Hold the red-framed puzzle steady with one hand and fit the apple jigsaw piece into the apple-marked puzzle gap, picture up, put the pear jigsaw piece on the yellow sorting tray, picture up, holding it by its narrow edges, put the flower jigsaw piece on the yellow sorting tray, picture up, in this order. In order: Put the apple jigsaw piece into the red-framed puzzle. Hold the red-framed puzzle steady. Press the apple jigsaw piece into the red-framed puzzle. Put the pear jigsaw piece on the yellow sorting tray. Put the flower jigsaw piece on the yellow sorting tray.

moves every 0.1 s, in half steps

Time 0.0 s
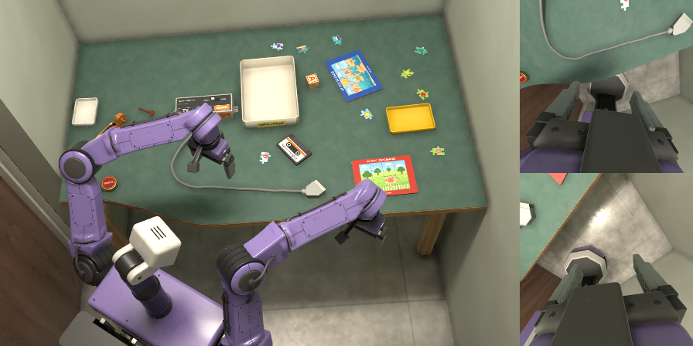C560 R536883418500600500585500447094e463823376 L440865465500600500585500447094e360832454

hold
R500496500 L500496500
R500484500e500486500 L500486500e500486500
R500468500e500468500 L500470500e500468500
R500452500e500452500 L500452500e500452500
R499438498e500444497 L499436498e502442496
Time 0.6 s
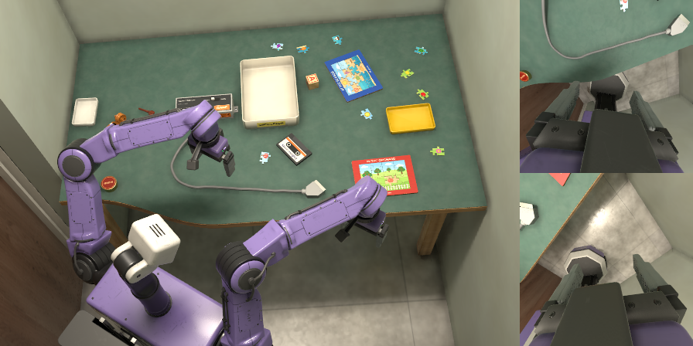C560 R536879418500600500585500447094e463819375 L440861465500600500585500447094e360828454

R499436498e500444497 L499434498e502442496
R500436500e500444497 L500436500e502442496
R500442500e502446499 L500442500e502444499
R501444502e500446500 L500446500e500446500
R500448500e500446500 L500448500e500446500
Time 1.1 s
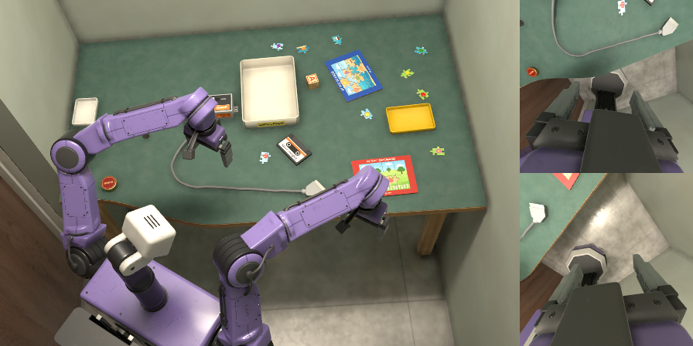C560 R536866418500600500585500447094e463808375 L440848465500600500585500447094e360816453

R500446500e500446500 L500446500e500446500
R500448500e500446500 L500446500e500446500
R500446500e500446500 L500446500e500446500
R500448500e500446500 L500448500e498448501
R500456500e498448504 L500456500e497450505
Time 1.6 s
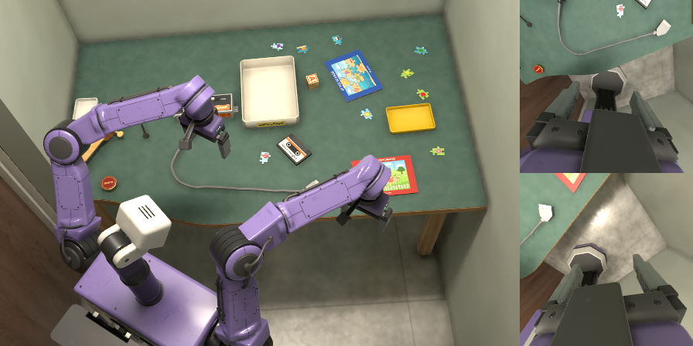C560 R536855418500600500585500447094e463797375 L440837465500600500585500447094e360805453

R500470500e498458504 L500470500e496462508
hold
hold
hold
hold
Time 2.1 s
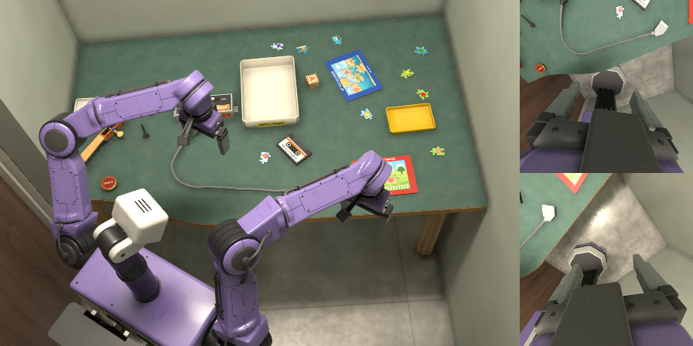C560 R536852418500600500585500447094e463791376 L440834465500600500585500447094e360800454

hold
B503500496
B512500485
B524499469
R506504501 B537498452
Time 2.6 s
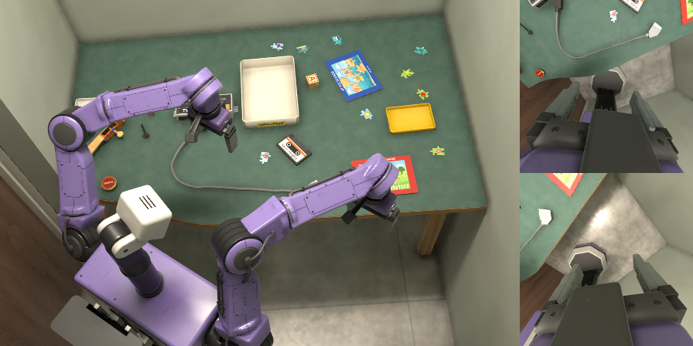C560 R541851415501600500582500442094e466791377 L448833467501600500582499442094e366800459

L511504504 B547497440
R507504499 B555497431
B559496426
B560496424
B557496427
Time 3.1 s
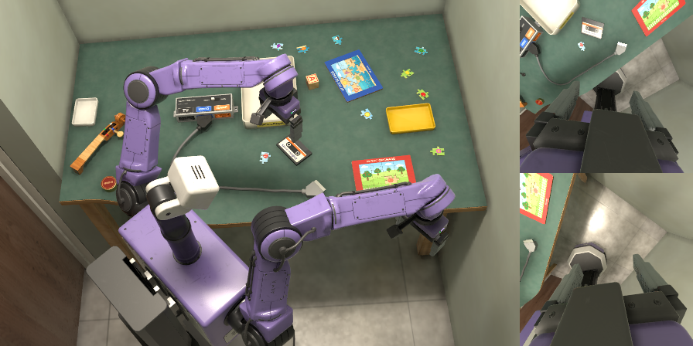C560 R569852401500600500565500424094e485791381 L492834474500600500565500424094e407800485

B551497435
B542498446
B531499462
B518499478
R493494501 L493496501 B507500494
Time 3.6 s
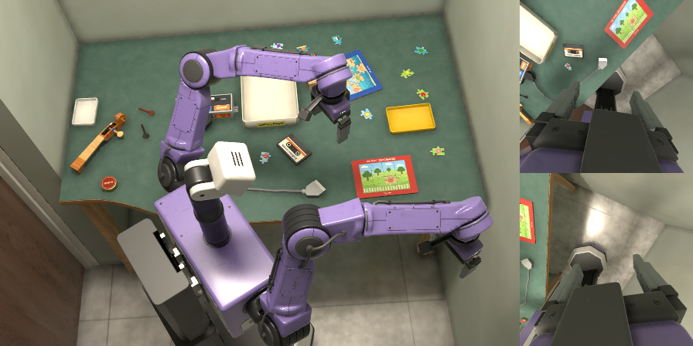C560 R583852389500600500553500415094e499791382 L518834473500600500553500415094e440800498

R494496502 L491496502 B504500509
B507500521
B512500533
R505502506 L505504506 B516500543
R502502506 B520501553
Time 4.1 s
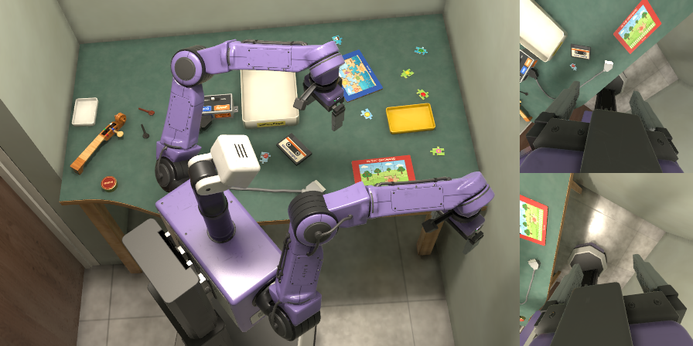C560 R587852406500600500561500421094e503791390 L514833484500600500561500421094e435800500

R498498504 L497500503 B523501562
B526501570
B529502576
B531502583
R501500504 B532502587
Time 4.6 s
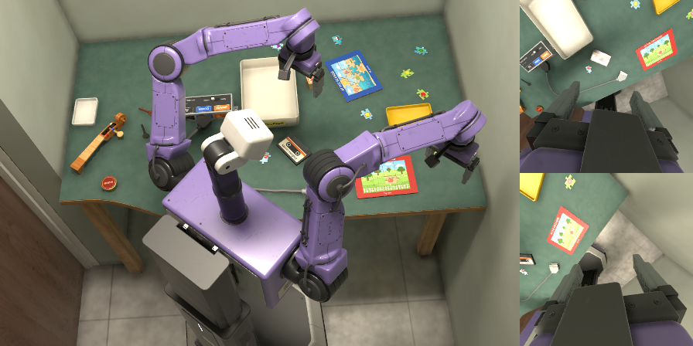C560 R590852453500600500579500439094e513791415 L500833509500600500579500439094e420800506

B533503588
B534503589
L497500500 B533503588
B532503584
B531502580
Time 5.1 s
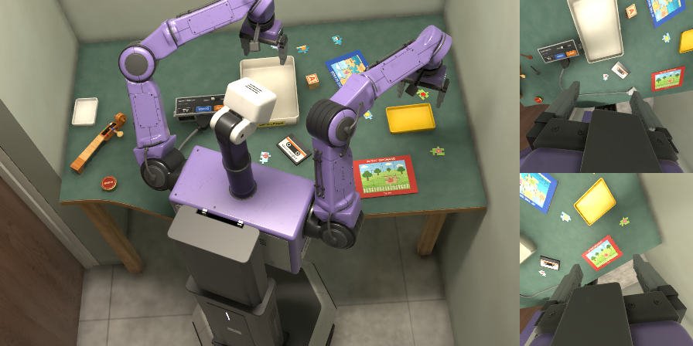C560 R578852507500600500594500465094e516791447 L475834534500600500594500465094e400800506

B529502573
R500500497 B526502567
B522502560
B519501549
L500498497 B515501539
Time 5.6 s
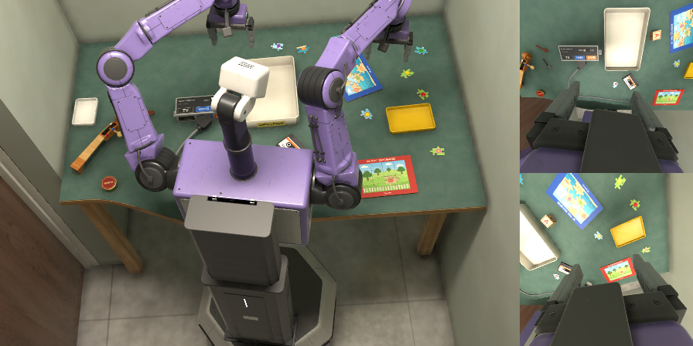C560 R561852542500600500599500486094e512791472 L454834546500600500599500485094e386800503

R502498496 L503498497 B511501528
R503500497 B507501518
R503498495 L503498497
hold
hold
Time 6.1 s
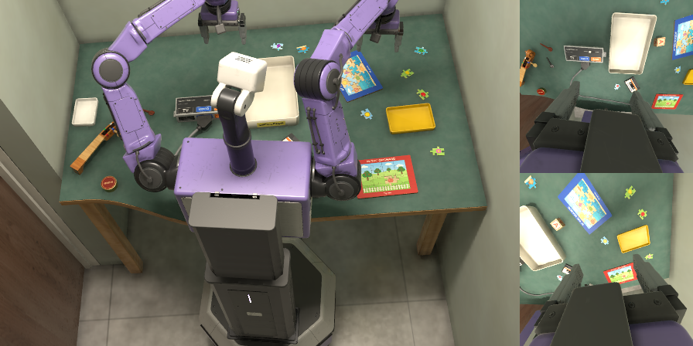C560 R556852548500600500600500490094e511791478 L450833548500600500599500490094e383800502

hold
hold
hold
hold
L502500499
hold
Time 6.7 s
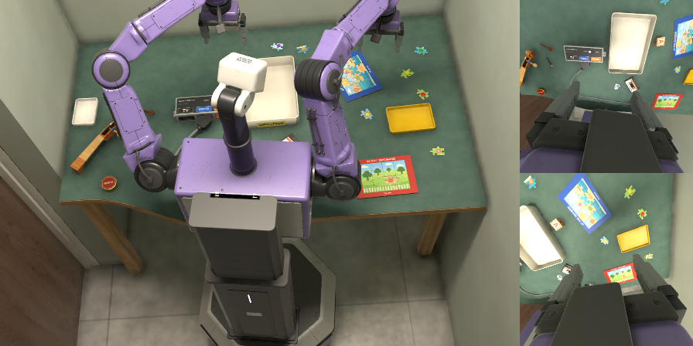C560 R557851548500600500599500490094e511791478 L450833548500600500599500490094e383800502

hold
hold
R510512502500506500460 B500500500
R521528504500514500500
R540554509500526500500
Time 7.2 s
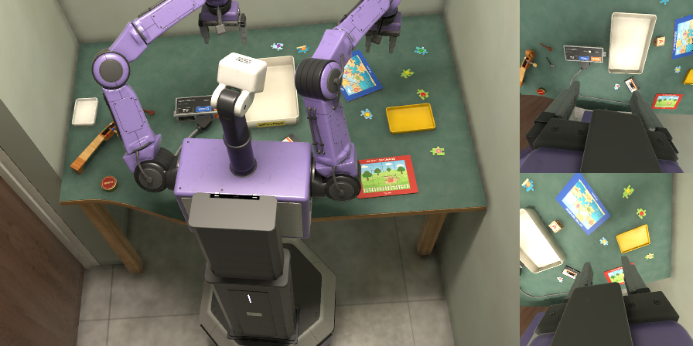C560 R558854548500600500599500486054e511792479 L450833548500600500599500490094e383800502

R556576512500536500500
R565590514500544500500
R571596515500548500500
R571596515500548500500e536536561
R574596515502548499500e537542562
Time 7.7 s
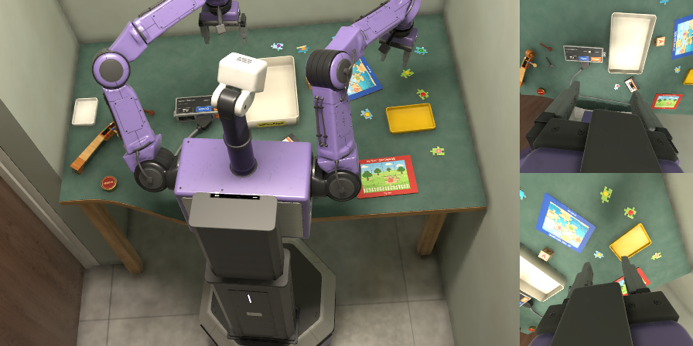C560 R572872551499600499590500456054e518796489 L450833548500600500599500490094e383800502

R572598516502548499500
R574598515502548499500
R574598515502550499500
R572598516502548499500
R569592516502546499500
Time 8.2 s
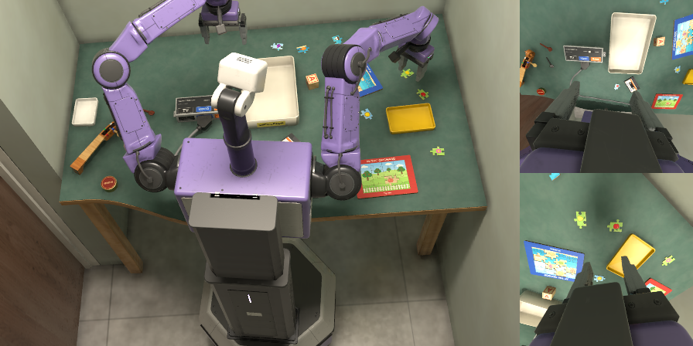C560 R587892554499600500570500428054e528806501 L450833548500600500599500490094e383800502

R562586514502542499500
R549566510502534499500
R533546506502524499500
R518522503
hold
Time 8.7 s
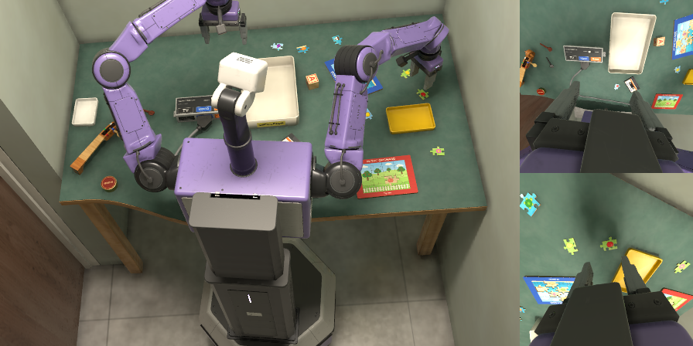C560 R595904556500600500555500416054e536815507 L450833548500600500599500490094e383800502

hold
hold
R500500500
hold
hold
R500500500
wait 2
R504518499500500500497e500514510
R510538500
R517564499
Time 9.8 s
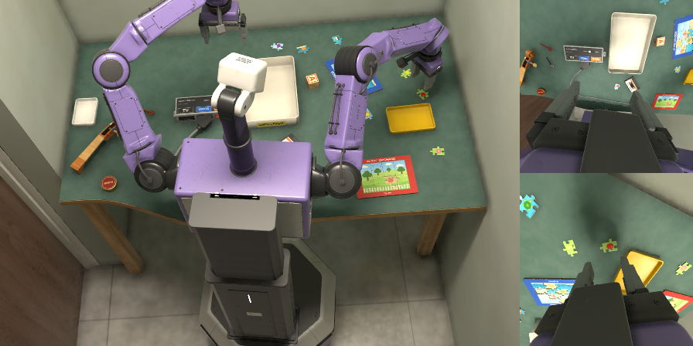C560 R596906556500600500555500416051e536817508 L450833548500600500599500490094e383800502

R520580499
R517582499500502500500
R510570500
R503548500
R500528500
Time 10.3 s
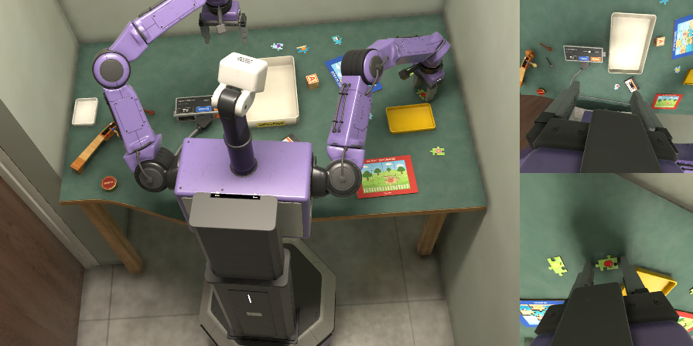C560 R599921556500600500554500416051e541825511 L450833548500600500599500490094e383800502

R500514500
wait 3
R500502500
R500500500
R500498500
hold
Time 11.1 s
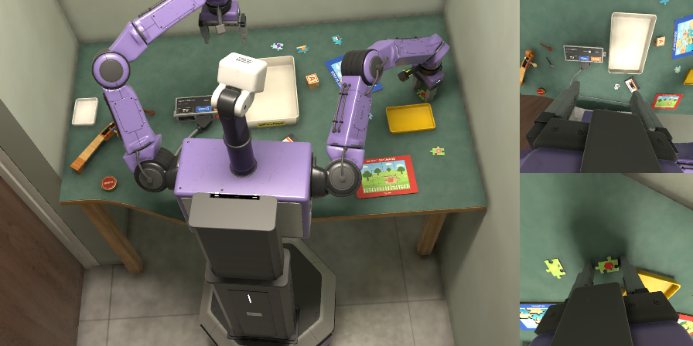C560 R599922556500600500554500416051e541825511 L450833548500600500599500490094e383800502

R500498500500500500486
hold
hold
hold
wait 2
R500474500
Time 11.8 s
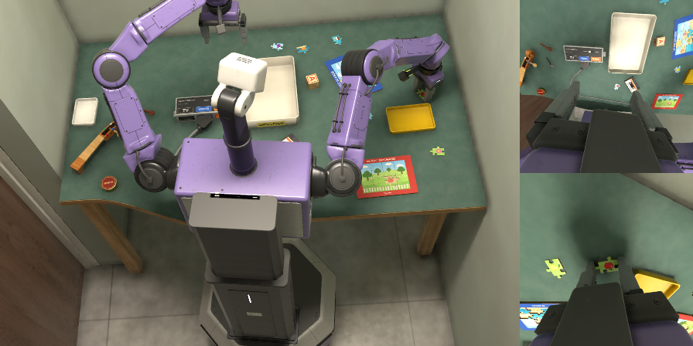C560 R599922556500600500554500416041e541825511 L450833548500600500599500490094e383800502

R500446500
R500406500e482458481
R500386497
R499390498
R500414500
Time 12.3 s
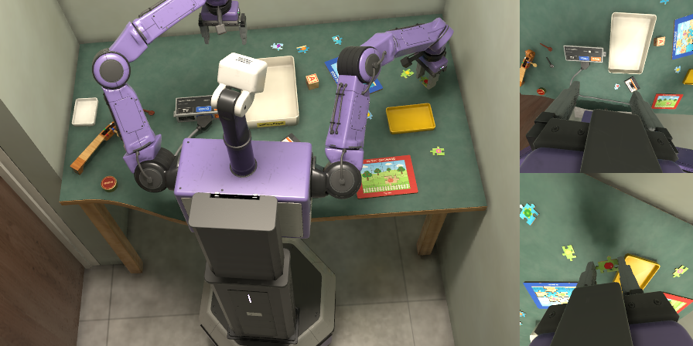C560 R599903556500600500554500416041e538817507 L450833548500600500599500490094e383800502

R500450500
hold
hold
R500498500
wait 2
B496500499
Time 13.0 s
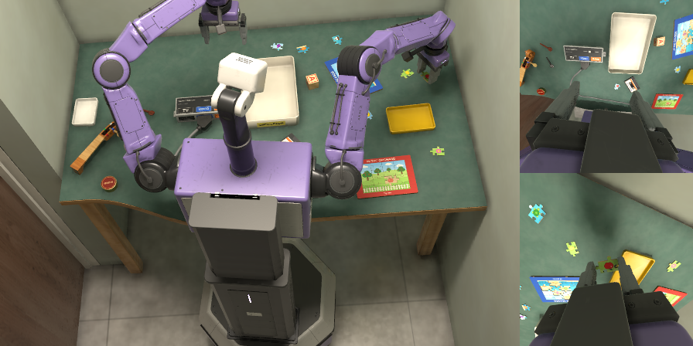C560 R599898556500600500554500416041e538815506 L450833548500600500599500490094e383800502

B484500495
B468500489
B453501484
B446501482
B445501482
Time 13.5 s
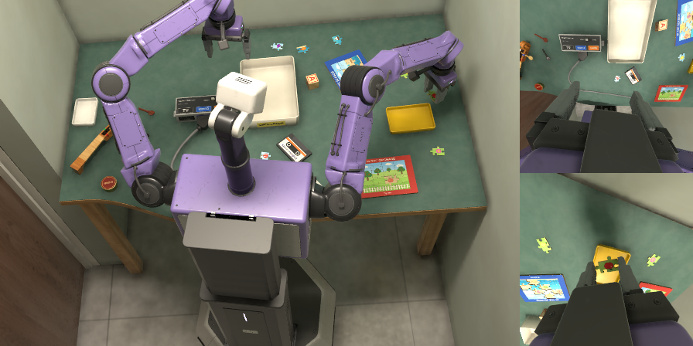C560 R601899538500600500551500414041e539815486 L453834535500600500599500486094e384800489

B453500486
B466500489
B483500494
hold
hold
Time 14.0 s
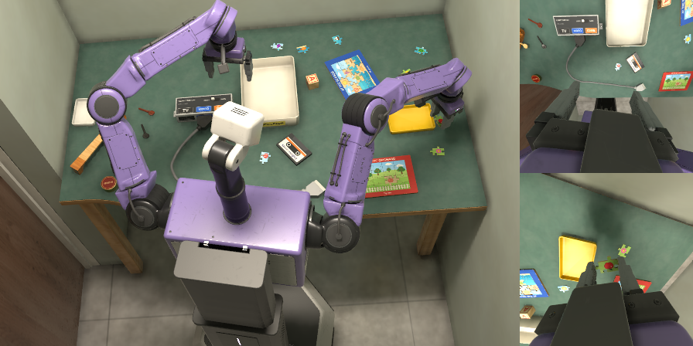C560 R603898515500600500547500412041e539815469 L454833517500600500598500482094e384800477

hold
hold
hold
R494500492500508500500 L511508494499500498460
R488504489500520500500 L526522494497502497460
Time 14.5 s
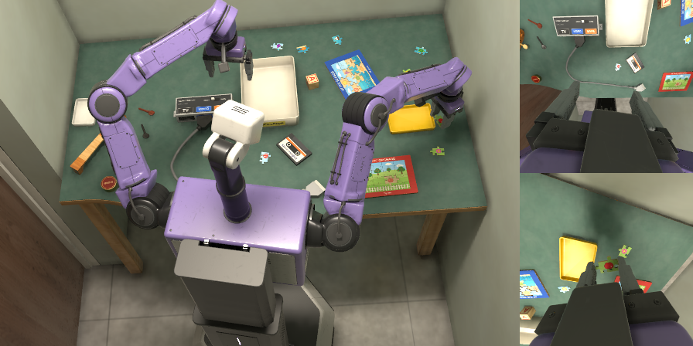C560 R603898515500600500547500412041e539815469 L455833517500600500598500482089e384800477

R477506478500538500500 L552542484498504494460
R467508465500554500500 L572558475495508491460
R459510456500566500500 L592572467496508488460
R456510451500572500500 L601580465494510487481
R454512452498574501500e442486498 L605584464494510487500
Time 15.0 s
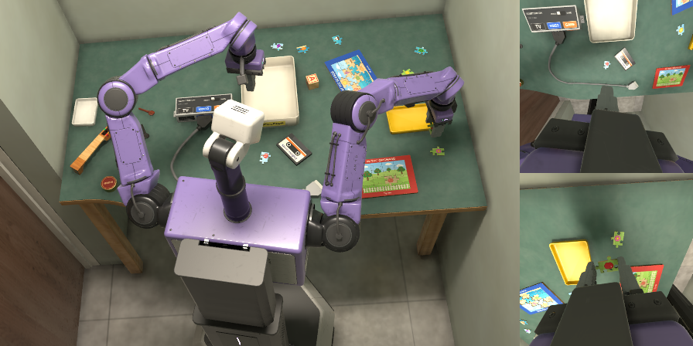C560 R596900508500600500512500401041e531811468 L469845513506600497597494478000e389805484

R453512451498574501500e442490498 L608584465495510484500
R451512452498574501500e442492498 L606584463495510484500
R453510451500574500500e453482486 L609584464495508484500
R453510451500574500500e469470474 L608584462495508484500
R454512449500574500500e484458461 L609584464495508484500
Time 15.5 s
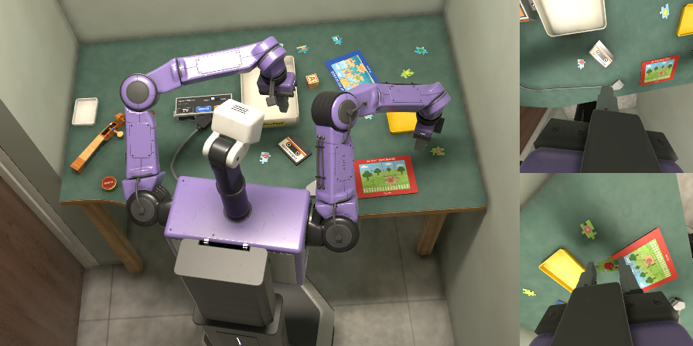C560 R587902498500600500459500409041e520808466 L491862506515599492595484472000e401813492

R454512449498574501500e487458459 L609584464495510484500
R454512449498574501500e487462459 L609584464497510484500
R453510451498574501500e484468461 L609586464497510484500
R453510451500576500500e478472464 L608584465497508484500
R453510451500576500500e478474466 L608584465496510483500
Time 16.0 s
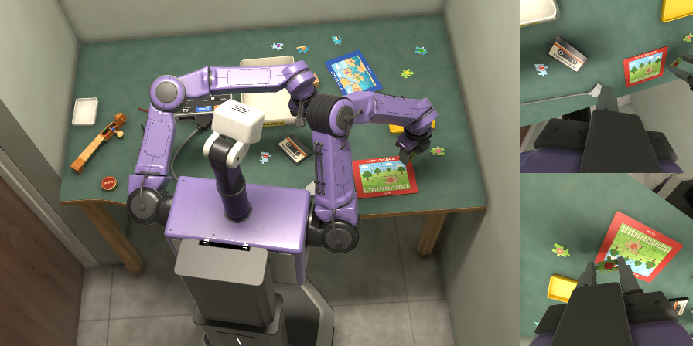C560 R577905488500600500418500442041e517800458 L513880499524596488590474467000e417824496

R454512452500574500500e478478466 L608584465496510483500
R458512454500568500500e485478466 L608584465496510483500
R463510460500560500500e485482471 L605582464497508484500
R473506470501544502500e486488483 L597574468499506486500
R481504479500528503500e488496492 L583564472500506487500
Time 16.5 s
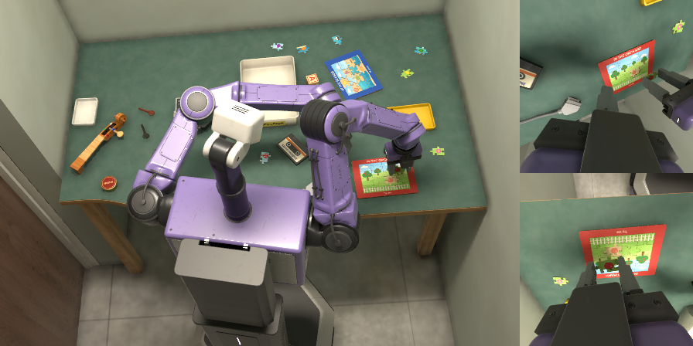C560 R569907479501600500401501486041e513796451 L535897491533593483585463462000e434837495

R490502490498514501500e493500498 L560546482500504490500
Re497500500 L538530490
hold
L507506499500500497500
hold
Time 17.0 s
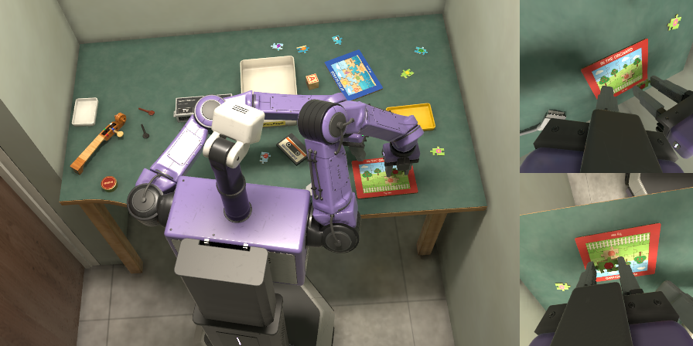C560 R568907478500600500400500492041e512796451 L543903489536592482583460460000e440843492

hold
hold
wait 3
L496520501500502500500
L494542502
L490570503500504500500
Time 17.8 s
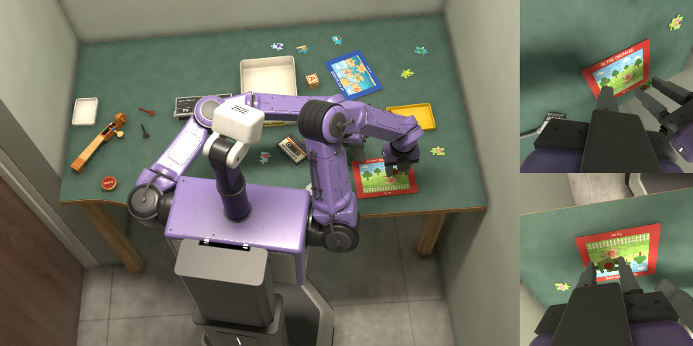C560 R568907477500600500400500492041e512796451 L543906489537591482582459460000e440844493

L491580505
L493572503
L496550501
L499530498
L500518500
